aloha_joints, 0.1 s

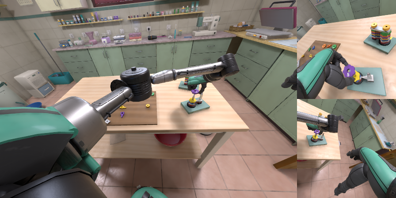R joints 106 47 -62 126 -102 106 -108, 417 -107 1144, 0 0 -100, 100 0 0, 96, tips 15 -12 123, 21 106 124, 4 106 125, -13 107 122, -28 104 102. L joints 90 12 -81 63 43 -107 125, 647 108 942, 20 -4 -98, -22 -98 0, 23, tips 16 -19 124, 15 -69 126, 7 -44 66, -10 -42 58, -22 -41 53. Torso joints 233. Base. Head 34 34. Camera 133 50 1293, 60 46 -65, 56 -83 -8
[1.574, 0.204, -1.411, 1.098, 0.750, -1.859, 2.184, 0.24, 0.016, -0.019, 0.124, 0.015, -0.069, 0.126, 0.007, -0.044, 0.066, -0.010, -0.042, 0.058, -0.022, -0.041, 0.053, 1.852, 0.812, -1.077, 2.191, -1.788, 1.854, -1.878, 1.00, 0.015, -0.012, 0.123, 0.021, 0.106, 0.124, 0.004, 0.106, 0.125, -0.013, 0.107, 0.122, -0.028, 0.104, 0.102, 0.233, 0.000, 0.000, 0.000, 0.597, 0.601]

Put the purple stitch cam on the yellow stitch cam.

[1.572, 0.205, -1.411, 1.100, 0.749, -1.856, 2.183, 0.08, 0.015, -0.024, 0.123, 0.015, -0.063, 0.125, 0.006, -0.044, 0.067, -0.010, -0.041, 0.059, -0.021, -0.041, 0.054, 1.851, 0.813, -1.077, 2.191, -1.788, 1.853, -1.879, 1.00, 0.015, -0.012, 0.123, 0.021, 0.106, 0.124, 0.004, 0.106, 0.125, -0.013, 0.107, 0.122, -0.028, 0.104, 0.102, 0.233, 0.000, 0.000, 0.000, 0.598, 0.601]
